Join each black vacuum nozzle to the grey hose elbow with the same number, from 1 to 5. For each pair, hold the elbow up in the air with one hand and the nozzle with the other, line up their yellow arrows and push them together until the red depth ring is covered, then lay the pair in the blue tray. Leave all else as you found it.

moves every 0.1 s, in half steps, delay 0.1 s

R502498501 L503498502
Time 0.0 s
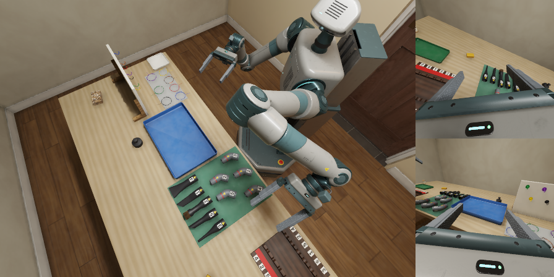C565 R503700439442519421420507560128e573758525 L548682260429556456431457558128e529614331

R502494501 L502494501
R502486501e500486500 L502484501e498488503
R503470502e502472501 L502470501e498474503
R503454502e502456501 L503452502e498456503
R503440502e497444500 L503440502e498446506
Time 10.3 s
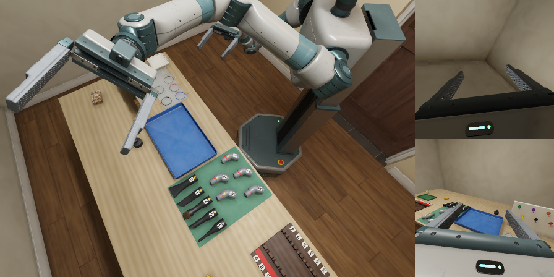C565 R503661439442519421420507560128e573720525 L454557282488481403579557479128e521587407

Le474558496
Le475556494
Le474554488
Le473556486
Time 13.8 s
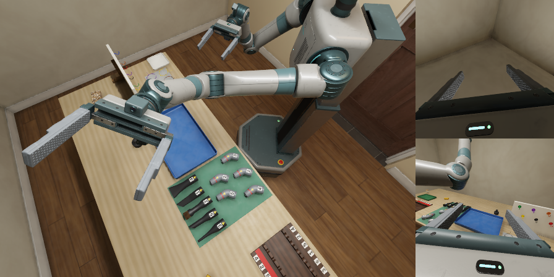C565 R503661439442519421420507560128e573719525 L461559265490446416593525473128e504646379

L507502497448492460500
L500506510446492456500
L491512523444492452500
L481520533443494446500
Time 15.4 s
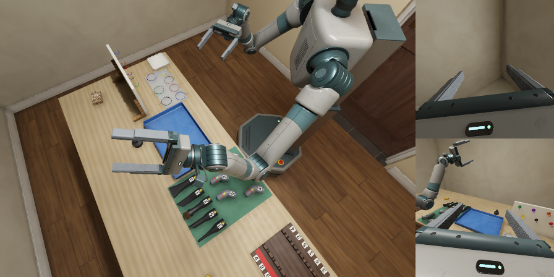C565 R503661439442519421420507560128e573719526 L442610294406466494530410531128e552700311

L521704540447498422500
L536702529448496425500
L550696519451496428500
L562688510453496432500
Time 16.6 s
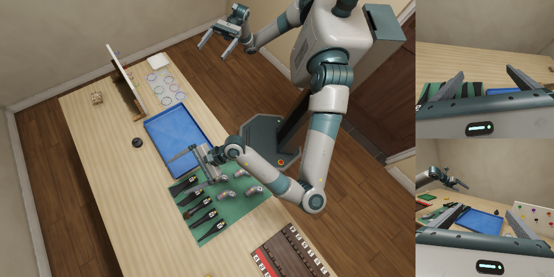C565 R503661439442519421420507560128e573719526 L470690297422558475451469582128e591683278

L574560480475498467500
L566548481478498472500
L556538484482498477500
L545528488484498481500
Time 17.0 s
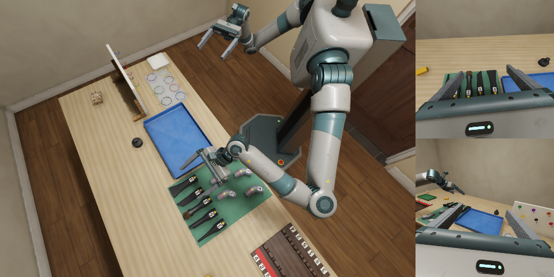C565 R503661439442519421420507560128e573719526 L481700294434567466446490584128e595676274

L536520491489498485500
L525510496493500490500
hold
hold
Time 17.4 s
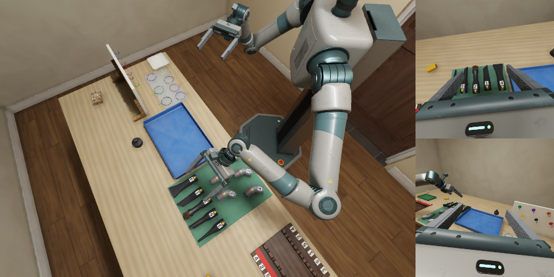C565 R503661439442519421420507560128e573719526 L486703293439569461445499584128e596673272

L504498501
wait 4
L502496504
hold
hold
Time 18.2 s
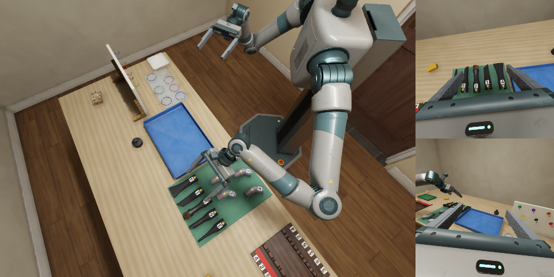C565 R503661439442519421420507560128e573719526 L487703293440570461446500584128e596672272

hold
R499514494504504495460 L502524501502500497460
R496534485509508491460 L502554501505500494460
R492566470516514482460 L503590502508500489460
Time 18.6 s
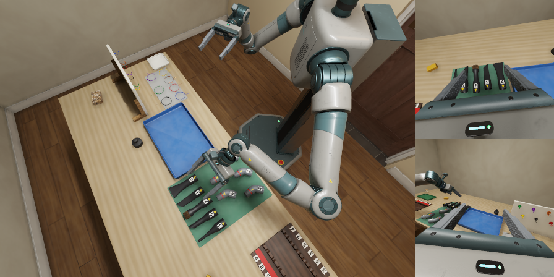C565 R502662439441520422421508561095e573719525 L487705293440570461446500584098e596673272

R489594457522520476463 L502612501509500487463e502542518
R486612451527526470500 L502626501509500484500e500554524
R486620448531528468500 L499632502508500486500e499560529
R486622448531528468500 L494626498507500490500e499560532
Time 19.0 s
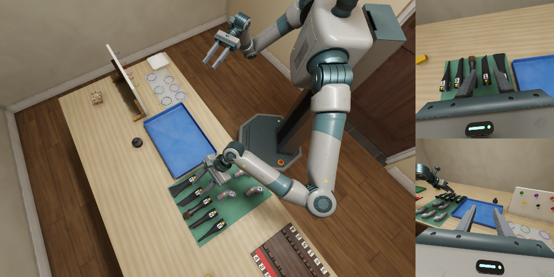C565 R500677432437537431429510570051e572722517 L486723293446576465445500584051e596678274

R486622448532528466500 L489616495e501558533
R489622447532528466500e473496424 L489594495
R490622446532528466500e454476452 L494568495500500500500
R490620446531528468500e433458476 L497540498
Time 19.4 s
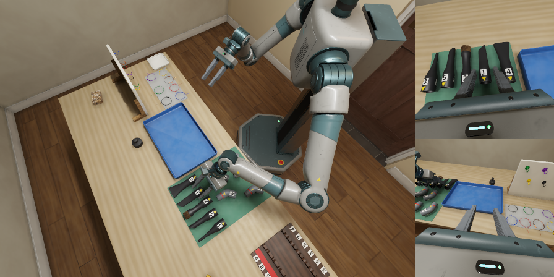C565 R497697423437559449442509581051e569723503 L484741292449579467445500584051e597687279

R490620449531528468500e420444484 L500522500
R491614454528526468500e420440481
R492608460526522472500e427442474 L502502501500500500460
R494592471520516480500e443452486 L502500501500500500460
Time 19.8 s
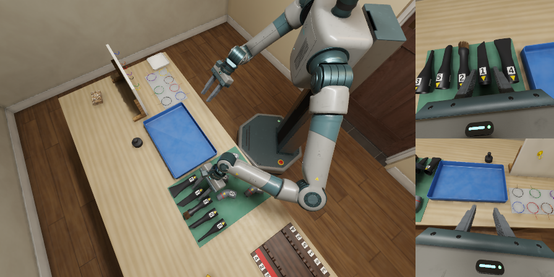C565 R495716414443576470457503590051e558716499 L484745291449579466445500584051e597690281

R494574481512510487500e458462500 L503496502500500500461
R496550492e473472510
R498534496e482480514 L503494502
Re489488512 L503478502
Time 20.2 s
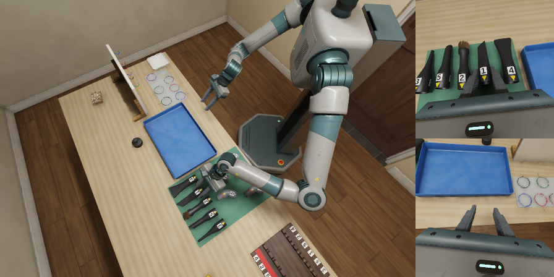C565 R494728411447582479462499593051e551709498 L484746291449579466445500584036e597690281

R502508501 L502456504
L502428511
L502412528500502500500
L503424564500506500500
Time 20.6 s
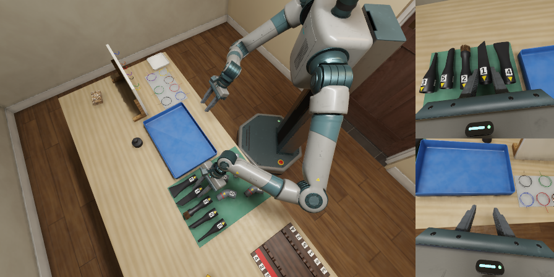C565 R494730411447582479462500593051e549708500 L484739292449579466445500584036e596688279

L503450598500508500500e460520521
L505476627500510500500e455550542
L503490643500512500500e449568557
L504496651500512500500e443572565
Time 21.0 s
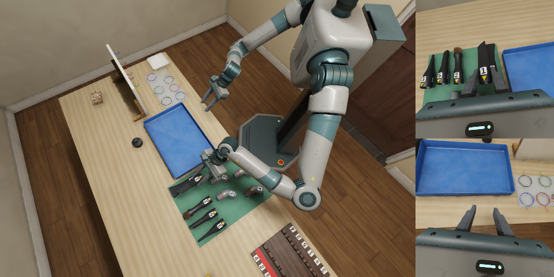C565 R494730411447582479462500593051e549708500 L484731307448579469449500586036e591688281

L505500654500512500500e438572571
L505500654500512500500e437572580
L505500654500512500500e435568586
L505500654502514501500e436566592
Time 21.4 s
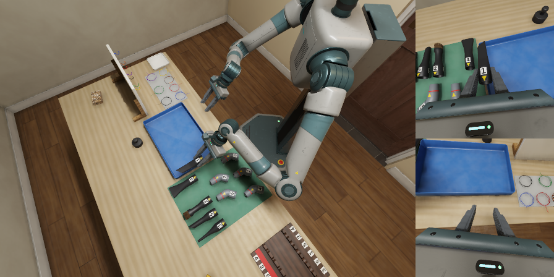C565 R494730411447582479462500593051e550708500 L485732334445579472455500589036e579703295

L504504648502512501500e439562594
L504522631500512500500e458556586
L503540606
L504560570500506500500
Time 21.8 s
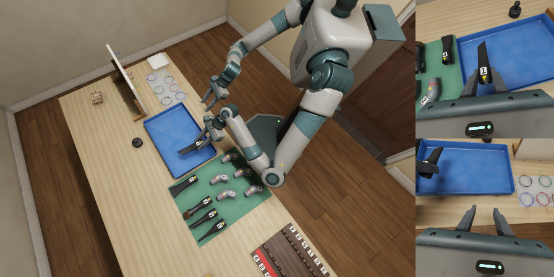C565 R494730411447582479462500593051e549708500 L485733353444579476460500592036e572710306

L503568537
L504556515
L504536505
L503516502
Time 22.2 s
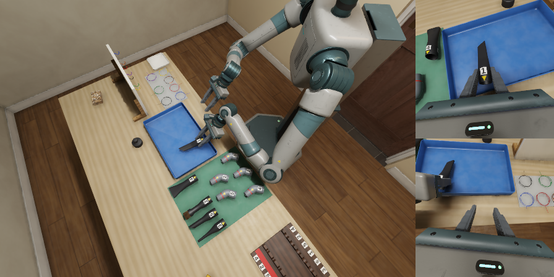C565 R494730411447582479462500593051e549708500 L485743360444579477462500593036e573715312

hold
hold
L502498501
hold
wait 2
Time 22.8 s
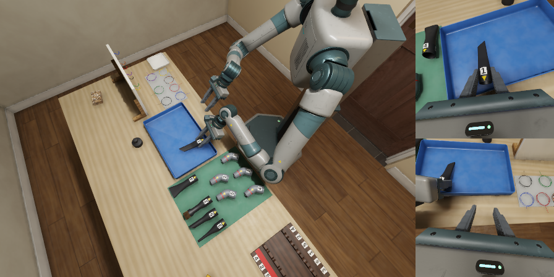C565 R494730411448582479462500593051e550708500 L485745360443579477462500593036e574715312

hold
R503496502
hold
hold
R503496502
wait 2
L502498501500500500516
hold
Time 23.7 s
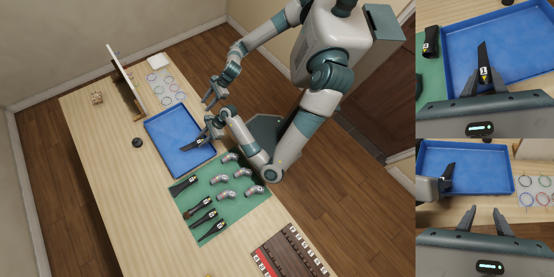C565 R494730411447582479462500593051e549708500 L485745360443579477462500593036e574715312

hold
hold
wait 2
R502498497 L504478501496500502500
R501498488e489490492 L507442500489500505500
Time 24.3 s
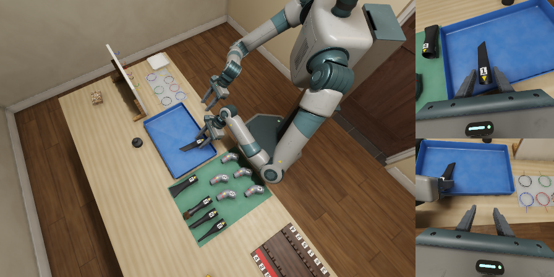C565 R494730411447582479462500593051e549708500 L485745360444579477462500593052e574715312

R499498474e476478485 L516408495483504507500
R497496460e464464479 L528388486480508508500
R496498448e458456470 L547402462480516508506
R495496439e455450463 L564434435483526507500
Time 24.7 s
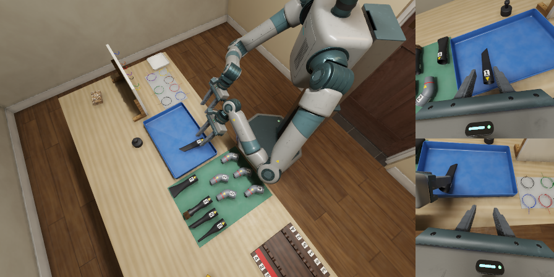C565 R494730407447582479462500593051e547705498 L488732359440575472465507593056e570713311

R496496438e457448461 L570468410485532507500
R497496439e459448461 L563486395491536506500
R495496445e464452461 L552492394495534504500
R497498453e469458465 L544492408497530500500
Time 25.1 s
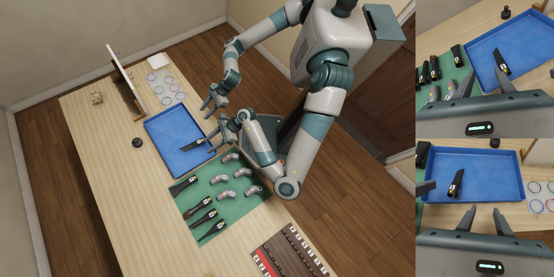C565 R493729396447582479462499593051e540697492 L498726344433571477480513597058e582700292

R497498460e473462468 L543494423500524500500
R496498465e479466470 L544494433500522500500
R496496468e484472471 L547494442499518502500
R498496469 L550494452497516500500
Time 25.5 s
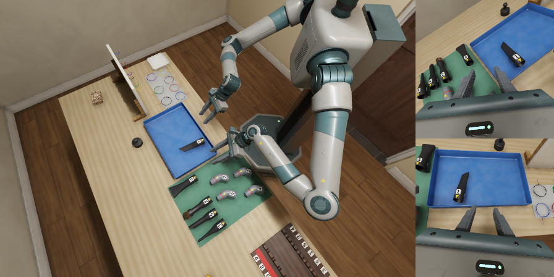C565 R492729390447582479462500593051e535691487 L504726331430570486494513599058e596670271

R499496470e496492478 L553496461498516499500e441272479
R498498472e492484470 L553498464498516499500
R498498469e486474468 L561498460500516500500
R498498459e483464458 L584498449500518500500e452326525
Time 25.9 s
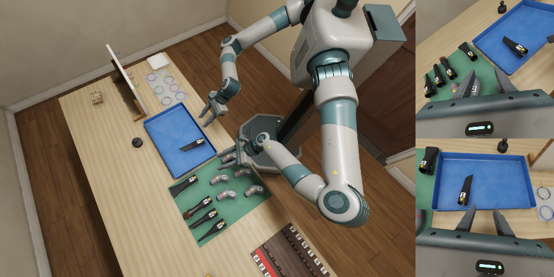C565 R491729385447582479462500593051e534689483 L512725324428569492502514599058e590635265

R499496447e485464449 L609496445500522500500
R495496442e485458445 L628494449501526498500
R496496438e487458439 L642496464507528497500
R493496438e493464438 L648496486512530497500
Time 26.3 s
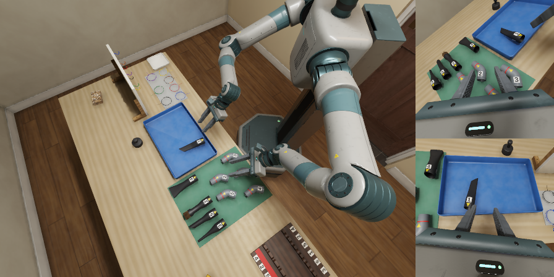C565 R490729376447582479462500593051e532683476 L528725316428569501515514598058e584610269

R495496439 L642500502515530496500
R496496440 L617510513519526494500
R497498446 L584520517519520494500
R497498456 L547528514515512496500
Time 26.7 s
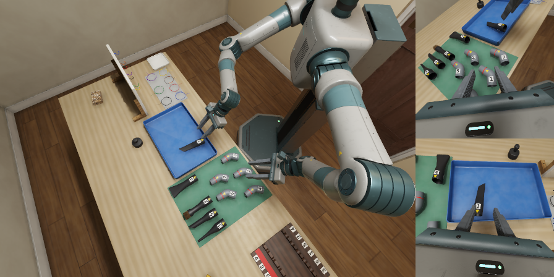C565 R489729366448583479462500593051e531678466 L549726315430570518530505595058e586601271

R497500470 L519528511
R500498483 L505520506
L501510506
hold
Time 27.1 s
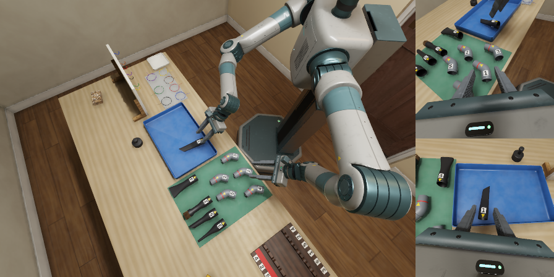C565 R488729361448582479462500593051e532677460 L553730317432569524533500594058e588605270

hold
hold
R498520499498500499500
R492542497500498497500 L500504503
R486566495498498496500 L494532505500500503500
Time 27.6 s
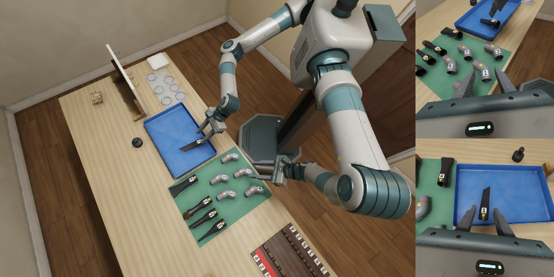C565 R488730361448582479462500593051e532677460 L553730317432569524533500594058e588605269

R486572495 L486562509
R488566496 L483578510
R495550496 L486574509500500503500
R498532499 L493552507
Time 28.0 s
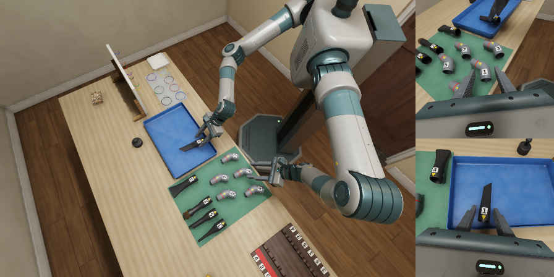C565 R486741360449583478462501592051e535682459 L551738318431569524533500594058e590615267

R500518503 L499530504
R500510503 L500514503
R502504504500500500460 L503506502500500500460
R502500501500500500460 L502500501500500500460
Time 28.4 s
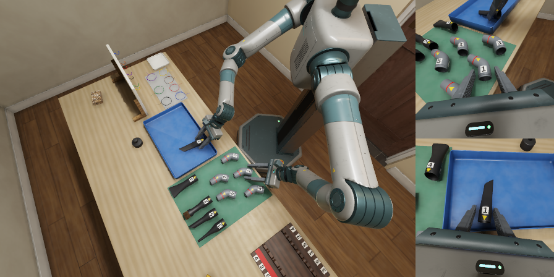C565 R485745360449583477461501592051e536684458 L549745318431568525533500594058e592623265

R502498501500500500460 L502496501500500500460
R502496501500500500490 L502496501498500499490
R502494501500500500490 L502492501498500499490
R503486502500500500490 L502464501500500500490
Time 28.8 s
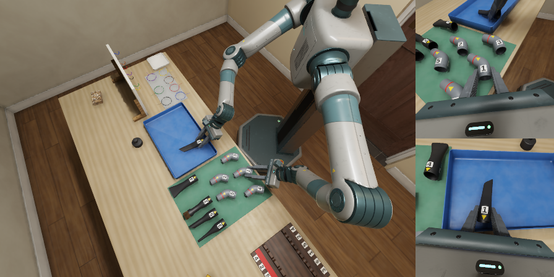C565 R485746360449583478461501592036e536684458 L549745318431568524533500594036e592623265

R503474502 L498434503
R503456502 L483412510
R500442503 L457408518500498500500
R498432503500498500500 L422428533500494500500
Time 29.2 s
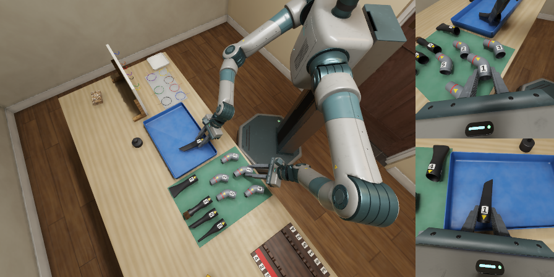C565 R485743360449583478461501592036e535683459 L549738318431568524533500594036e590615267

R495430504500496500500 L391452545502492501500
R481440509497492500500 L373472556502492501500e487520498
R466452513496488502500 L367480561502492501500e485548494
R453466518494484501500 L375484570502492501500e483568490
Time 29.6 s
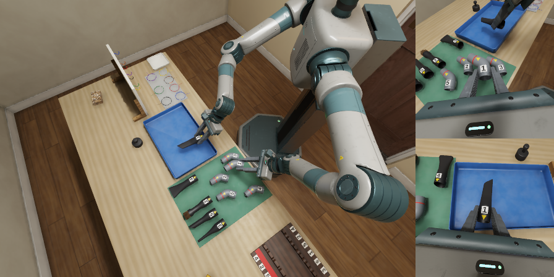C565 R484733360450583476460502592036e533678460 L534729324431569522530500595036e588609269

R446474520493480503500 L387484578e495596486
R448480521493480503500 L401486582502494501500e516632482
R452480519493482503500 L414486578502494501500e543676482
R455482517493482503500 L425488576502494501500e559716493
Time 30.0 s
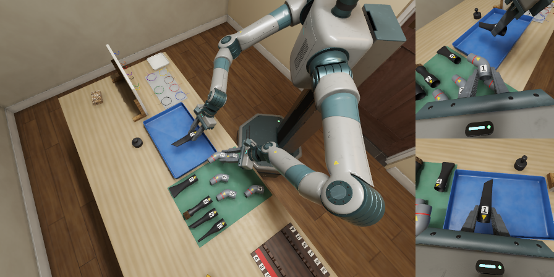C565 R476728363452582469451504587036e529674466 L514727335430568520526499597036e586622267

R455482517495482504500 L434488581502494501500e551742515
R453484518495482504500 L440488593e517746545
R452484519493482503500 L444490608500496500500e475734568
R448482521493482503500 L445490623500496500500e437720597
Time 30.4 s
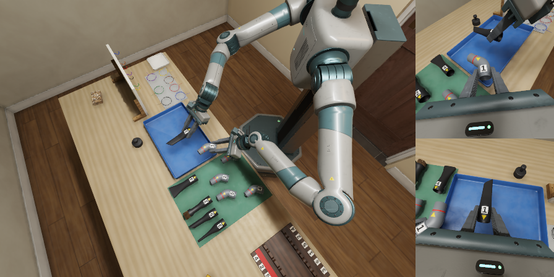C565 R469726365454580462443506582036e527673471 L502725347429568517522499598036e594656267

R451482524493482503500 L446486636500494500500e408702621
R466484520495486504500 L454484645500494500500e392680642
R483488517496490502500 L465482650500492500500e387656656
R499492514 L474480649502492501500e393632665
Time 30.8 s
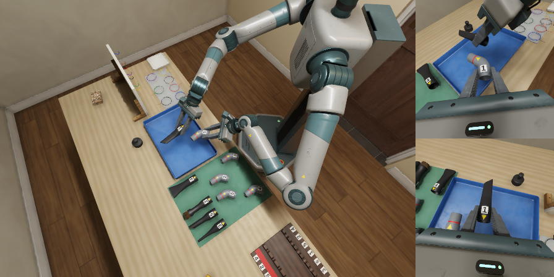C565 R460724368457579455435508576036e526671476 L493724367429568515519499598036e583690284

R509494514 L480480634502490501500
R515496513 L482484590
R515498513 L482490546
R512498511 L481496509
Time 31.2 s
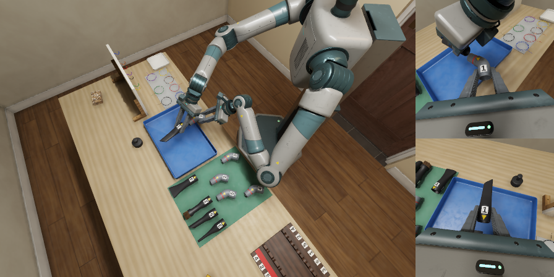C565 R460723370458578454433508574036e526671479 L489722388428568512514498599036e567709308

L485498494
R508496503 L491498491
hold
hold
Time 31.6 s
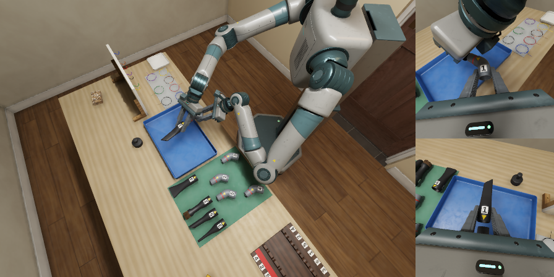C565 R462723371458578454433508574036e526671480 L486721389428568511513498599036e565709310

hold
L502498501
hold
R503498502 L502498501498500499500
R504498505502500501500 L501496498
R506498509 L498496496
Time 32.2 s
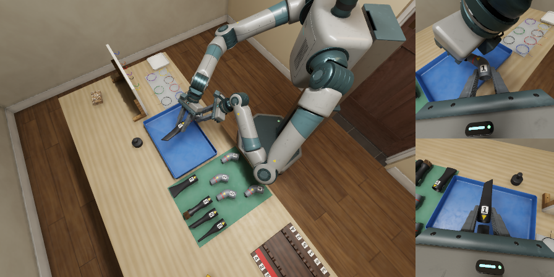C565 R462723372458578454433508574036e526671480 L486721388428568511513498599036e565709309

R509498509 L495496494498500499500
R512496511 L491498491
R515496513 L490498490
R517496517 L488498489
